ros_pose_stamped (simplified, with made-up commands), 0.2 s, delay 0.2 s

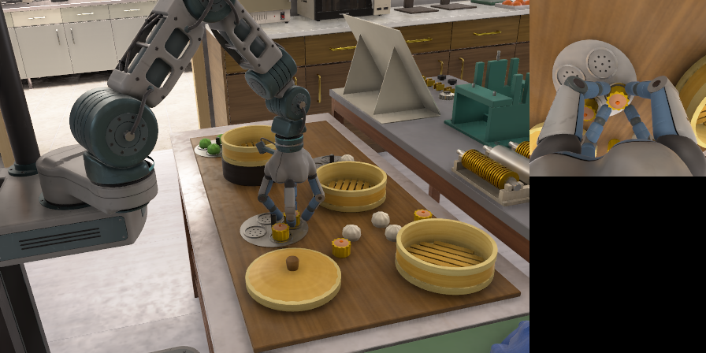R 487 3 753, 0 0 -100, 95 -33 0, 41, tips 0 -30 157, 30 0 157, 0 30 157, -30 0 157. Base. Camera 215 -960 1306, 20 89 -42, 97 -24 -5
pose: {position: {x: 0.4874, y: 0.0034, z: 0.7526}, orientation: {x: 0.815, y: 0.580, z: -0.001, w: 0.000}}
gripper: {position: 0.0413}
thumb: {thumb_x: 0.0000, thumb_y: -0.0302, thumb_z: 0.1567}
index: {index_x: 0.0301, index_y: 0.0000, index_z: 0.1569}
middle: {middle_x: 0.0000, middle_y: 0.0301, middle_z: 0.1572}
ring: {ring_x: -0.0295, ring_y: 0.0000, ring_z: 0.1568}
base: {forward: 0.0000, left: 0.0000, turn_left: 0.000}

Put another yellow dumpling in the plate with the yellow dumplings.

pose: {position: {x: 0.5209, y: -0.0075, z: 0.7939}, orientation: {x: 0.823, y: 0.567, z: 0.000, w: 0.001}}
gripper: {position: 0.0422}
thumb: {thumb_x: 0.0000, thumb_y: -0.0303, thumb_z: 0.1577}
index: {index_x: 0.0311, index_y: 0.0000, index_z: 0.1579}
middle: {middle_x: 0.0000, middle_y: 0.0304, middle_z: 0.1572}
ring: {ring_x: -0.0310, ring_y: 0.0000, ring_z: 0.1578}
